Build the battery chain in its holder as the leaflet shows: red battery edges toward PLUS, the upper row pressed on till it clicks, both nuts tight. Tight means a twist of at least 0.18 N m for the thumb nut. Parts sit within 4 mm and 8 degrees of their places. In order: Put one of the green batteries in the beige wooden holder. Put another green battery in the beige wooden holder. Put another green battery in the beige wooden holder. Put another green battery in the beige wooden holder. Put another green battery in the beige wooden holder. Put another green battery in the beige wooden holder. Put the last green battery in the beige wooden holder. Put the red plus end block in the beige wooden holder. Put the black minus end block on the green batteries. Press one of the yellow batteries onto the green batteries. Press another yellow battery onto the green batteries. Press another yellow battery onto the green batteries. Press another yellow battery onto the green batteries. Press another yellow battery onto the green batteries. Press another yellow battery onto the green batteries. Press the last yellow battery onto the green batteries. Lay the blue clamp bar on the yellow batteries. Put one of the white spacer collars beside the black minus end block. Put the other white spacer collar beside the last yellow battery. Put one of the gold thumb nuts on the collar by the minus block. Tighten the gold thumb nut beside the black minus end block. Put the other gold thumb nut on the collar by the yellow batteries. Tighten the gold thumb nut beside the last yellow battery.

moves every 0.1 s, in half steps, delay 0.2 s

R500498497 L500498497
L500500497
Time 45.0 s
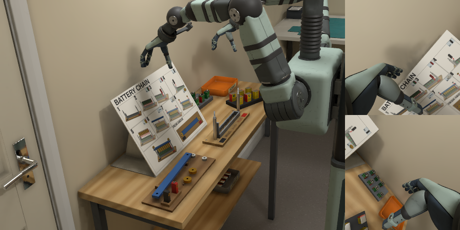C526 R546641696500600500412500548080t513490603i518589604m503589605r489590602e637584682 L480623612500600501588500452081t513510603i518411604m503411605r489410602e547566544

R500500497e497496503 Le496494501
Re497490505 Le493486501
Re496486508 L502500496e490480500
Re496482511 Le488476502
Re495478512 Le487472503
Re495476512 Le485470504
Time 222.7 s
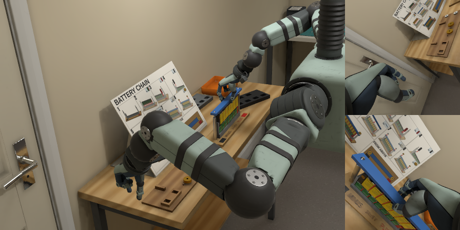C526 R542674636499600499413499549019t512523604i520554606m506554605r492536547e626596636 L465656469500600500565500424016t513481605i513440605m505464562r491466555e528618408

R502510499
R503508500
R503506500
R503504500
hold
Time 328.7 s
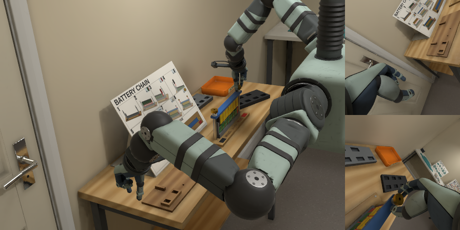C526 R556672662500600500527500596032t513517604i520562605m505562605r491535550e583569613 L465656469500600501565500424016t513481605i513440605m505464562r491466555e528618408

R504500502500400500500
R504500502500400500500
R503502500500400500500t499503500i500496500m500497500
R501500502501400502500t499506500i500493500m500494500
R503498503501416502500t500509500i500495500m500491500
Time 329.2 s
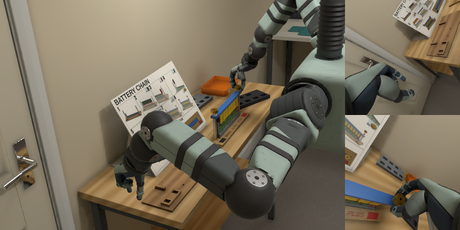C526 R556672661500600499430501572033t513517604i520562605m505563605r491534555e612567623 L466656469500600501565500424016t513481605i513440605m505464562r491466555e528618408

R504500502500450500500t500504500i500494500m500496500
R503500500500480500500t500499500i500499500m501500500
Rt499505499i499497499m500498499
R503500500500512500500t500511497i499495498m500495498r500500498
R503500500500532500500e499494496
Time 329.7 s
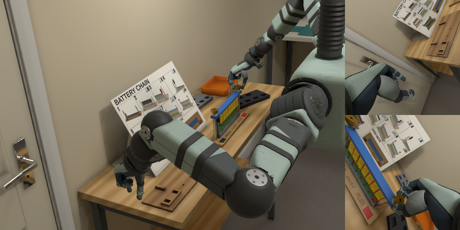C526 R556672662499600500404499528022t513521605i520555606m505557605r491534555e616571626 L465656469500600500565500424016t513481605i513440605m505464562r491466555e528618408

R503498500499556498500m500494498r500500498
R503498500497582500500r500500498
R503498500500598500500i499495499r500500498
R503498500500600500500r500500498
R503498500500598500500r500500498
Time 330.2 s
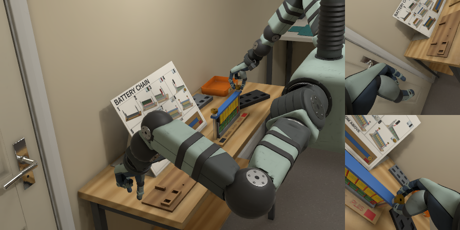C526 R556672662500600499423501564019t512523604i520554605m506557605r491534552e613568624 L466656469500600500565500424016t513481605i513440605m505464562r491466555e528618408

R506498501500600500500r500500498
R506496501501596502500t503511497m499492497r500501498
R507496499500584500500t504512497i499494499m499491497r500501498
R507498499500576500500t504514496i499494498m499490496r500501498
R509498498500572500500t505513496
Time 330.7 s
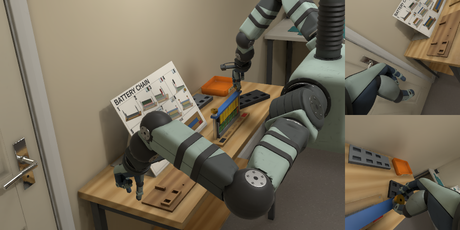C526 R555672662499600500505500600019t510524604i520554605m506558605r491535549e588567615 L465657469500600500565500424016t513481605i513440605m505464562r491466555e528618408

R509496498498570501500m499489496r500501499
R509498498497570500500t507513496
R509498495497558500500
R508496494500530500500
hold
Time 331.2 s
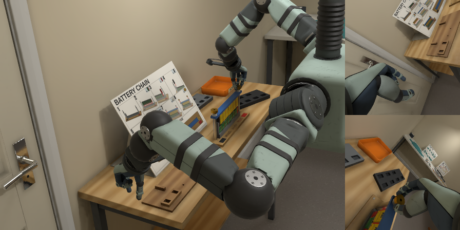C526 R556672663499600500567500575019t509524604i521553605m506558605r491536547e575575613 L465656469500600500565500424016t513481605i513440605m505464562r491466555e528619408

Rt509513497
R507496496497502500500
Rt510513497
hold
R503498497500500500500t511514496i497493498
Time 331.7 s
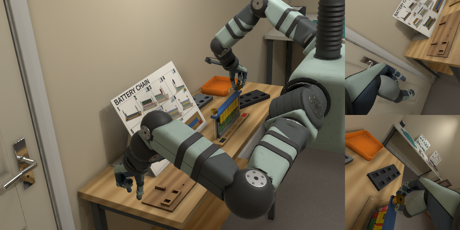C526 R556672662500600501575500566019t509524604i522553605m505558605r491536547e573578613 L465656469500600500565500424016t513481605i513440605m505464562r491466555e528619408

hold
hold
hold
R502498499500500500500
Rt502510497m499487495
R505498496
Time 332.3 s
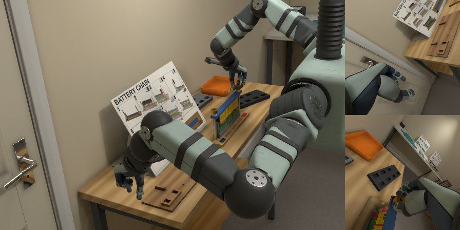C526 R555672663500600502575499566016t518527604i521552605m505558605r491536547e573578612 L465656470500600500565500424016t513481605i513440605m505464562r491466555e528619408

Rt499509497
Rt499507498i498496499m501491497
Rt500502499i499499499m500497499
Rt501500500i500501500m500501500
Rt501500500
Rt500499500i500501500m500501500
Rt500499500i500501500
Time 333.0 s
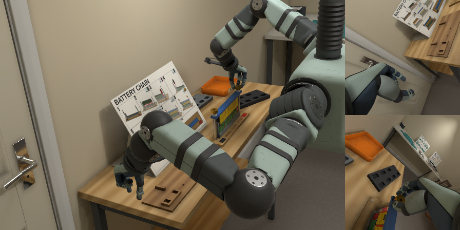C526 R555672663500600502575499566018t518526604i521554605m504560606r491536547e573578612 L465656469500600500565500424016t513481605i513440605m505464562r491466555e528619408

Rt500497500i500503500m500502500
Rt498492501i500509500m500506500r500499502
Rt497491501i499511500m501506500r500499504
Rt496492501i498508500m501503500r500499504
Rt496495500i499502500m501499499r500499505
Rr500499504
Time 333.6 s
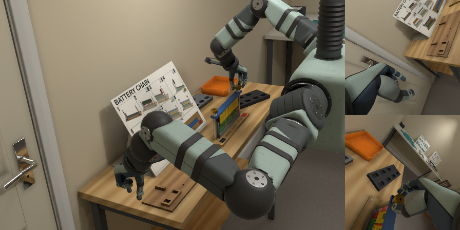C526 R556672662500600502575499566032t517519604i521563605m504566606r491535549e573578612 L465656469500600501565500424016t513481605i513440605m505464562r491466555e528619408

Rr500499503
Rr500499502
hold
hold
R506478498497502500500
R508456491496502501500
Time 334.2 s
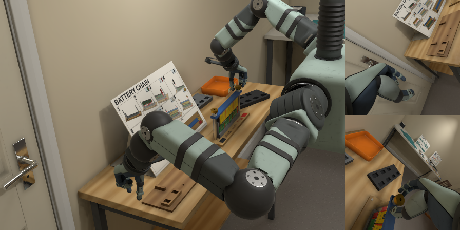C526 R556672662500600501575499566038t513515604i520565605m505565605r491533555e573578613 L465656469500600500565500424016t513481605i513440605m505464562r491466555e528618408

R514448473498490501500
R519450456500476500500
R518456449500462500500
R518464449498450501500
R518472452498446501500
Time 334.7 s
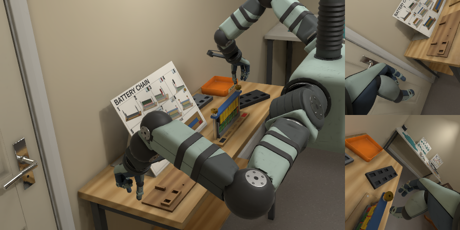C526 R558662657500600500569500572038t513515604i520565605m505565605r491533555e579567609 L465656469500600500565500424016t513481605i513440605m505464562r491466555e528619408

R516476456500444500500
R516478456500444500500
R516476453497446500500
R518476452497448500500
R518476452500452500500e572478493
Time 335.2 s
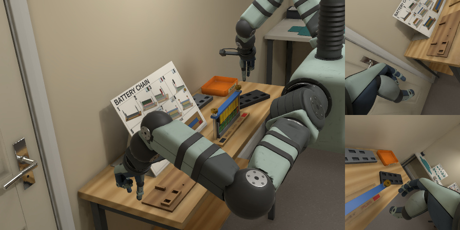C526 R562654643499600500525500597038t513514604i520565605m505565605r491533555e595553603 L465656469500600500565500424016t513481605i513440605m505464562r491466555e528618408

R514478460500464500500e560486495
R512484470498476501500e541490493
R506492482498488501500e521494494
hold
R501500502
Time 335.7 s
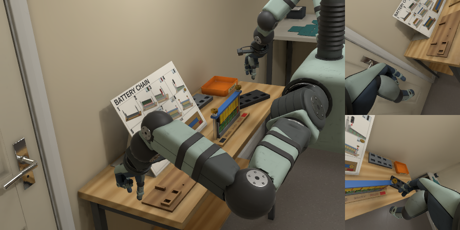C526 R565647632499600499486501599038t513514604i520565605m505565605r491533555e612547600 L466656469500600501565500424016t513481605i513440605m505464562r491466555e528618408

hold
hold
hold
hold
R504500502
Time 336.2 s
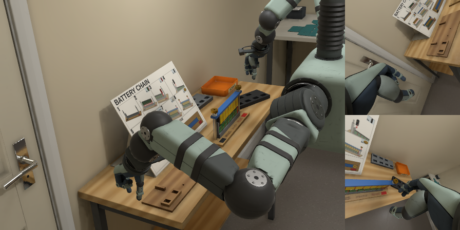C526 R565647631499600499484501599038t513514604i520565605m505565605r491533555e613547600 L465656469500600500565500424016t513481605i513440605m505464562r491466555e528618408

hold
hold
hold
hold
hold
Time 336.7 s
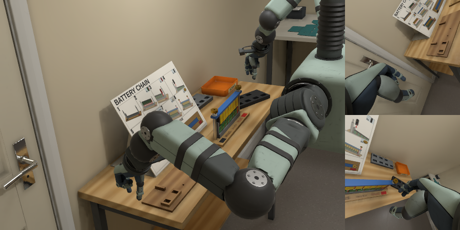C526 R566647631499600499484501599038t513514604i520565605m505565605r491533555e613547600 L465656469500600501565500424016t513481605i513440605m505464562r491466555e528618408

done
